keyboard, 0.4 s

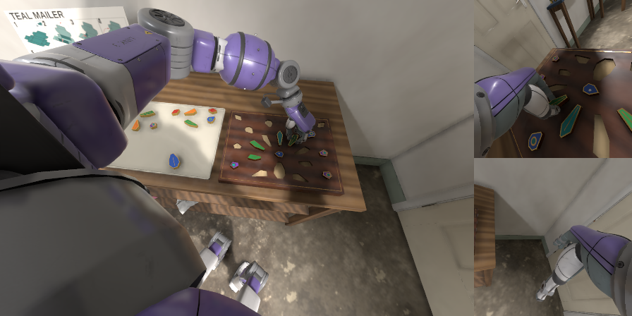R 477 175 -32, 0 100 0, 73 0 68, 96, tips 15 -12 123, 21 106 124, 4 106 125, -13 107 122. L 201 469 332, 0 100 0, -81 0 59, 3, tips 15 -38 124, 15 -66 125, 7 -45 63, -10 -42 56. Base. Head 37 62. Camera 517, 0 88 47, 100 0 0

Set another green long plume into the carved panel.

L> f2 x3 thumb -2 13 5 index -2 -13 5
